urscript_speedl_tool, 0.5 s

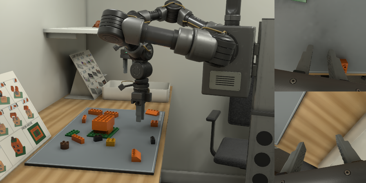R -36 267 1823, 0 100 0, -65 0 76, 61. L 21 404 1398, 0 100 0, 33 0 94, 29. Base. Camera 1242, 0 20 98, 100 -2 0

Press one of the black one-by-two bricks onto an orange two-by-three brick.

speedl(in_tool([0.001, 0.000, 0.000, 0.00, 0.00, 0.00]), a=5) # right
rq_move(113) # right
speedl(in_tool([-0.001, 0.001, 0.000, 0.00, 0.00, 0.00]), a=5) # left
rq_move(187) # left
set_base([0.000, 0.000, 0.108])
